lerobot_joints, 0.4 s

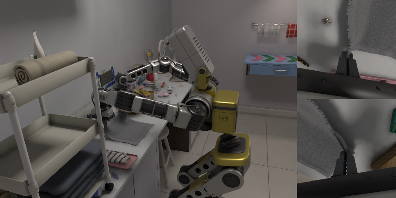R joints 113 9 -116 68 120 -79 -2, 522 -43 843, 0 0 -100, 79 -61 0, 4. L joints 111 23 -120 69 116 -78 -54, 550 157 824, 1 0 -100, -100 4 -1, 3. Torso joints 234. Base. Camera -159 1219 1492, 35 -86 -37, -93 -36 -6
{"right_j1.pos": 112.9, "right_j2.pos": 9.1, "right_j3.pos": -116.5, "right_j4.pos": 67.7, "right_j5.pos": 120.0, "right_j6.pos": -79.4, "right_j7.pos": -1.7, "right_grip.pos": 3, "left_j1.pos": 111.5, "left_j2.pos": 22.6, "left_j3.pos": -119.9, "left_j4.pos": 69.3, "left_j5.pos": 116.2, "left_j6.pos": -78.2, "left_j7.pos": -53.8, "left_grip.pos": 3, "t1.pos": 233.9, "forward.pos": 0.0, "left.pos": 0.0, "turn_left.pos": 0.0}

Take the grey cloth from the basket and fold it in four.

{"right_j1.pos": 112.8, "right_j2.pos": 10.2, "right_j3.pos": -115.6, "right_j4.pos": 67.8, "right_j5.pos": 119.2, "right_j6.pos": -80.3, "right_j7.pos": -14.5, "right_grip.pos": 5, "left_j1.pos": 112.7, "left_j2.pos": 23.1, "left_j3.pos": -119.2, "left_j4.pos": 70.2, "left_j5.pos": 116.4, "left_j6.pos": -79.3, "left_j7.pos": -53.7, "left_grip.pos": 0, "t1.pos": 234.1, "forward.pos": 0.0, "left.pos": 0.0, "turn_left.pos": 0.0}
